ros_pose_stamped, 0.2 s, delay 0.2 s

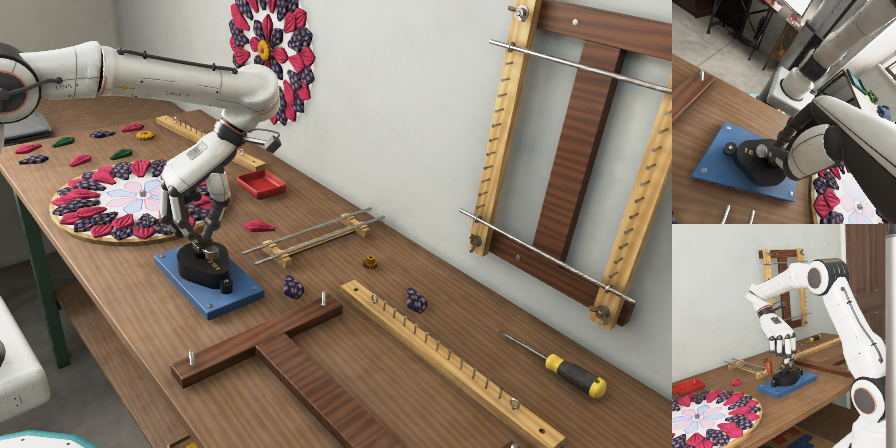R 503 -98 907, 1 0 -100, -98 20 -1, 0, tips 35 57 173, 31 73 175, 4 78 177, -14 61 79, -31 60 72. Base. Camera 40 -1011 1524, 58 64 -50, 76 -64 5
pose: {position: {x: 0.5035, y: -0.0980, z: 0.9069}, orientation: {x: -0.634, y: 0.774, z: -0.003, w: 0.006}}
gripper: {position: 0.0000}
thumb: {thumb_x: 0.0351, thumb_y: 0.0566, thumb_z: 0.1728}
index: {index_x: 0.0315, index_y: 0.0729, index_z: 0.1749}
middle: {middle_x: 0.0037, middle_y: 0.0780, middle_z: 0.1766}
ring: {ring_x: -0.0142, ring_y: 0.0610, ring_z: 0.0795}
little: {little_x: -0.0314, little_y: 0.0599, little_z: 0.0719}
base: {forward: 0.0000, left: 0.0000, turn_left: 0.000}

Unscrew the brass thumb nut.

pose: {position: {x: 0.5017, y: -0.0974, z: 0.9027}, orientation: {x: -0.817, y: 0.577, z: 0.001, w: 0.009}}
gripper: {position: 0.0001}
thumb: {thumb_x: 0.0283, thumb_y: 0.0892, thumb_z: 0.1569}
index: {index_x: 0.0290, index_y: 0.0585, index_z: 0.1682}
middle: {middle_x: 0.0069, middle_y: 0.0589, middle_z: 0.1661}
ring: {ring_x: -0.0146, ring_y: 0.0607, ring_z: 0.0797}
little: {little_x: -0.0306, little_y: 0.0593, little_z: 0.0721}
base: {forward: 0.0002, left: 0.0001, turn_left: 0.000}
